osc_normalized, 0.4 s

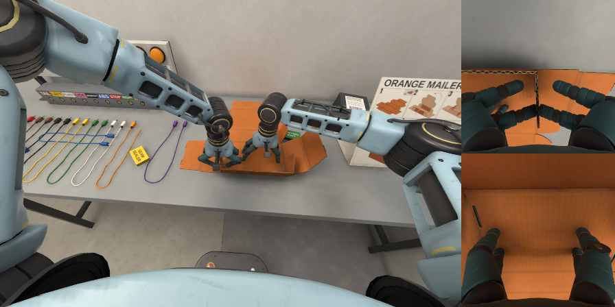R 489 -88 14, 1 0 -100, 1 100 0, 112, tips 19 -66 131, 19 66 131, -19 66 131, -19 -66 131. L 430 58 42, 8 0 -100, 0 100 0, 36, tips 19 26 111, 19 -26 110, -19 -7 105, -19 7 106. Base. Head 4 53. Camera 123 5 502, 60 4 -80, 6 -100 0

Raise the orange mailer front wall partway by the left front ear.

[0.000, 0.000, 0.000, 0.000, 0.000, 0.000, -0.80, -0.002, -0.006, -0.001, 0.000, 0.000, 0.000, 0.000, 0.000, 0.000, 0.000, 0.000, 0.000, 0.073, -0.001, -0.072, 0.000, 0.000, 0.000, 0.35, 0.000, 0.000, 0.000, 0.000, 0.000, 0.000, 0.000, 0.000, 0.000, 0.000, 0.000, 0.000, 0.000, 0.000, 0.000, 0.000, 0.000]
